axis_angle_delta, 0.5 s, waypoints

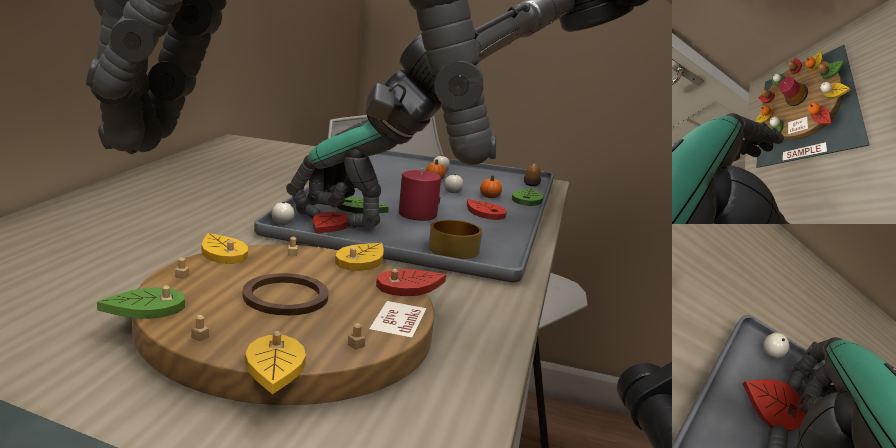R 458 -282 1, 0 0 -100, 92 -40 0, 22, tips 16 20 106, 17 72 107, 7 44 73, -10 40 65, -21 39 59. L 440 269 232, 0 0 -100, -100 0 0, 96, tips 15 12 123, 21 -106 124, 4 -106 125, -13 -107 122, -28 -104 102. Base. Camera 416 530 282, 4 -95 -32, -100 -7 6

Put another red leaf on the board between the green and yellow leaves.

right position: 0.8 2.9 3.5; rotation: 0.06 -0.04 -1.00 0.8; gripper: 0.7; thumb: 0.1 1.2 -0.3; index: 0.2 -1.1 -0.3; middle: 0.0 0.0 -0.6; ring: 0.0 0.0 -0.6; little: 0.1 0.1 -0.5
left position: 0.0 0.0 0.0
base: 0.0 0.0 0.0
